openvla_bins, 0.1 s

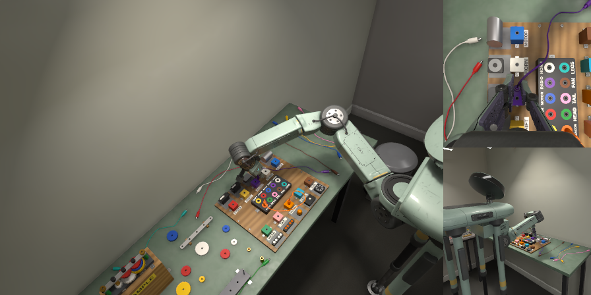R 165 117 1308, 39 38 84, 71 45 -54, 12. Base. Camera 1129, -14 -67 -73

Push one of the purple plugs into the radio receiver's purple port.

128 128 128 128 128 128 20 128 128 128
